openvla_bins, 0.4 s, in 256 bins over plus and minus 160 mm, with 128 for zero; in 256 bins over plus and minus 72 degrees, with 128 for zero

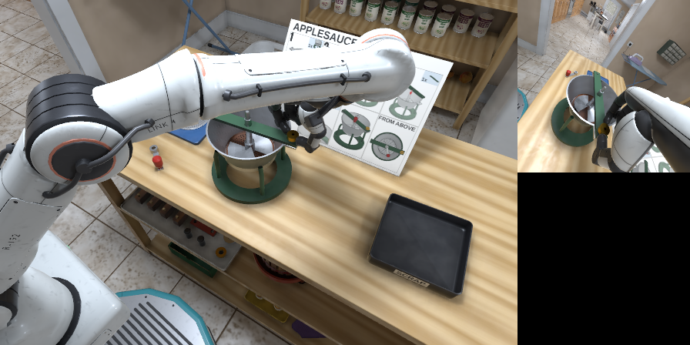R 78 -76 750, 0 60 80, -62 -63 47, 13, tips 24 43 154, 25 90 155, 9 64 89, -14 61 80, -31 59 72. Base. Camera 729, -3 -61 -79

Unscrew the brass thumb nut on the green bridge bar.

129 128 127 130 165 176 29 128 128 128 128 129 128 128 126 135 128 127 133 129 125 132 128 128 128
